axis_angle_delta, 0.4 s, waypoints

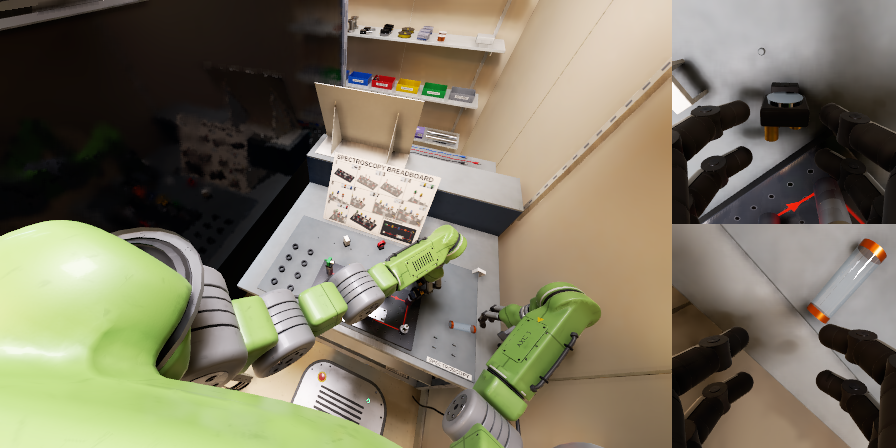R 425 -357 86, 0 0 -100, 64 77 0, 47, tips 18 -31 147, 18 32 147, -18 31 147, -18 -31 147. L 520 -120 51, 0 0 -100, -66 -75 0, 47, tips 18 31 146, 18 -31 147, -18 -31 146, -18 31 146. Base. Camera 103 27 813, 56 24 -79, 39 -92 0

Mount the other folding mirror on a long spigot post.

right position: 0.0 0.0 0.0; rotation: -0.65 -0.63 0.42 0.6; gripper: 4.7; thumb: 0.0 -0.1 0.0; index: 0.0 0.1 0.0; middle: 0.0 0.0 0.0; ring: 0.0 0.0 0.0
left position: 0.0 0.0 0.0; rotation: -0.44 0.43 -0.79 0.7; gripper: 3.4; thumb: 0.0 -0.8 0.0; index: 0.0 0.8 0.0; middle: 0.0 0.7 0.0; ring: 0.0 -0.8 0.0
base: 0.0 0.0 0.0
